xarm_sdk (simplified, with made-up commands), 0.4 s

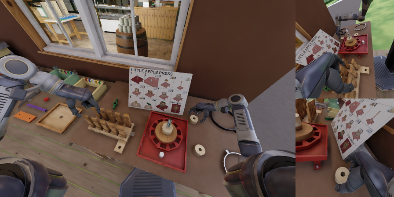R 442 -333 55, -25 29 -92, 75 67 0, 50, tips 15 2 124, 15 91 125, 6 43 74, -10 40 66, -21 39 60. L 349 250 275, -24 -6 -97, -26 97 1, 42, tips 15 -8 124, 15 -86 126, 6 -43 74, -10 -40 66, -22 -39 60. Base. Camera 110 -2 641, 65 -2 -76, -2 -100 0
right.set_servo_cartesian([441.8, -332.8, 54.6, 179.8, -22.5, 131.7])
right.set_gripper_position(439)
right.move_thumb(14.9, 2.3, 124.3)
right.move_index(14.7, 90.6, 125.4)
right.move_middle(6.4, 43.1, 74.1)
right.move_ring(-9.8, 40.2, 65.9)
right.move_little(-21.0, 38.8, 59.6)
left.set_servo_cartesian([348.6, 249.8, 274.6, 179.6, -14.2, -164.8])
left.set_gripper_position(368)
left.move_thumb(15.4, -7.8, 124.4)
left.move_index(14.9, -85.6, 125.6)
left.move_middle(6.3, -43.2, 73.8)
left.move_ring(-9.8, -40.3, 65.9)
left.move_little(-21.5, -39.1, 59.6)
base.move(0.0, 0.0, 0.0)

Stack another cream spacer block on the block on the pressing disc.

right.set_servo_cartesian([442.6, -333.7, 30.9, 179.8, -22.5, 131.7])
right.set_gripper_position(336)
right.move_thumb(15.0, 10.8, 124.3)
right.move_index(14.8, 81.8, 125.4)
right.move_middle(6.5, 43.2, 73.5)
right.move_ring(-9.9, 40.1, 65.8)
right.move_little(-20.7, 38.8, 59.7)
left.set_servo_cartesian([348.6, 249.7, 274.6, 179.6, -14.2, -164.8])
left.set_gripper_position(369)
left.move_thumb(15.4, -7.9, 124.4)
left.move_middle(6.3, -43.3, 73.3)
left.move_ring(-9.8, -40.3, 66.0)
left.move_little(-21.3, -39.0, 59.7)
base.move(-0.1, 0.0, 0.0)
